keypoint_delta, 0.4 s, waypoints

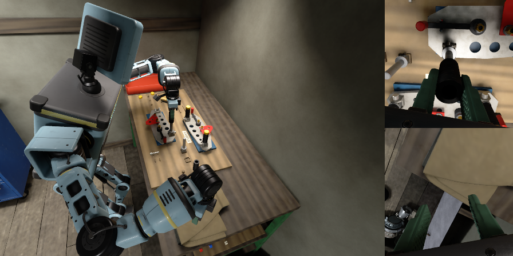R 83 699 325, 0 100 0, 45 0 89, 52. L -56 702 877, 0 100 0, -19 0 98, 28. Base. Camera 903, 6 67 74, 100 -9 0

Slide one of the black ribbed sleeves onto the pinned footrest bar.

R500500500 L500516500506500473495500527 B500500500
